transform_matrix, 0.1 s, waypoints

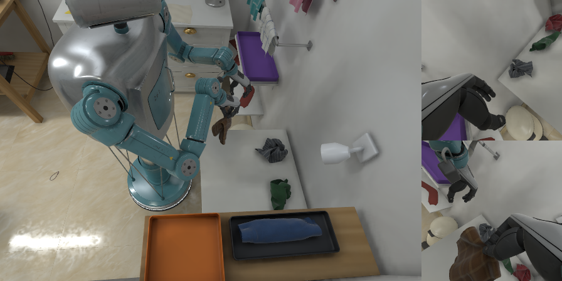R 386 61 323, 1 0 -100, 92 40 1, 0, tips 16 38 125, 18 51 126, 4 48 125. L 427 256 253, 0 0 -100, -100 -6 0, 45, tips 15 -17 124, 21 -77 126, 4 -77 125. Base. Camera 357 -536 1079, -2 51 -86, 98 17 8
right matrix: -0.400 0.916 0.007 0.386 0.916 0.400 -0.001 0.061 -0.003 0.006 -1.000 0.323; gripper: 0.000; thumb: 0.016 0.038 0.125; index: 0.018 0.051 0.126; middle: 0.004 0.048 0.125
left matrix: 0.063 -0.998 0.003 0.427 -0.998 -0.063 -0.003 0.256 0.003 -0.002 -1.000 0.253; gripper: 0.045; thumb: 0.015 -0.017 0.124; index: 0.021 -0.077 0.126; middle: 0.004 -0.077 0.125
base: 0.000 0.000 0.000

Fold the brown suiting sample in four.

right matrix: -0.407 0.913 0.009 0.386 0.913 0.407 0.001 0.061 -0.002 0.008 -1.000 0.363; thumb: 0.017 0.057 0.118; index: 0.019 0.037 0.120; middle: 0.005 0.043 0.122
left matrix: 0.063 -0.998 0.003 0.427 -0.998 -0.063 -0.003 0.256 0.003 -0.003 -1.000 0.292; gripper: 0.046; thumb: 0.015 -0.016 0.124; index: 0.021 -0.077 0.125
